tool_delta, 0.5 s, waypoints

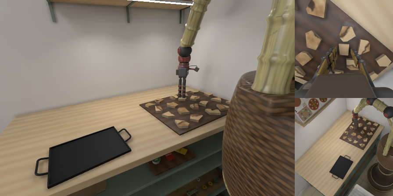R 227 327 902, 0 100 0, 39 0 92, 51. Base. Camera 385, -2 36 93, 100 5 0

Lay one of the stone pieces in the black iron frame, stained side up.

R499501516500500500500 B500500500
